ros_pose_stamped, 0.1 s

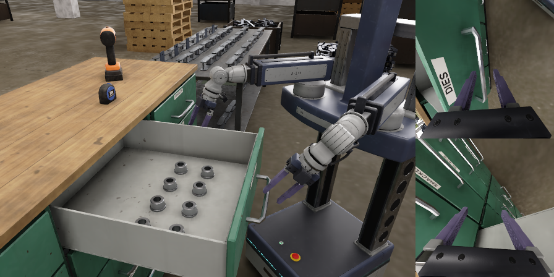R 535 -309 58, 39 -11 -91, 2 99 -11, 80. L 557 215 78, 39 -40 -83, -58 59 -56, 40. Camera 1062 728 636, -43 -77 -48, -87 49 0
right_pose: {position: {x: 0.5351, y: -0.3087, z: 0.0577}, orientation: {x: -0.001, y: 0.978, z: -0.058, w: 0.199}}
right_gripper: {position: 0.0800}
left_pose: {position: {x: 0.5567, y: 0.2152, z: 0.0781}, orientation: {x: -0.364, y: 0.884, z: -0.270, w: 0.112}}
left_gripper: {position: 0.0397}

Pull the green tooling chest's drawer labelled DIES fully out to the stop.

right_pose: {position: {x: 0.5352, y: -0.3088, z: 0.0578}, orientation: {x: -0.001, y: 0.979, z: -0.057, w: 0.198}}
left_pose: {position: {x: 0.5319, y: 0.2395, z: 0.0812}, orientation: {x: -0.363, y: 0.882, z: -0.278, w: 0.114}}
left_gripper: {position: 0.0637}
